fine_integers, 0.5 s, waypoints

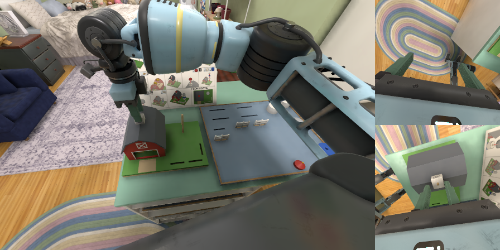R 524 28 184, 0 -1 -100, 98 -19 0, 34. L 403 398 205, 0 0 -100, 0 -100 0, 110. Base. Head -18 50. Camera 197 -23 477, 61 -20 -77, -31 -95 0
52414,2828,18441,24185,19943,-66,3401,40325,39764,20510,31394,9,-12,11000,0,0,0,-3139,8716

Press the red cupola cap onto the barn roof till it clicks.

49326,-6683,18441,26457,16899,-92,4601,40309,39711,20540,31398,10,-15,11000,38,-66,-3,-3139,8716
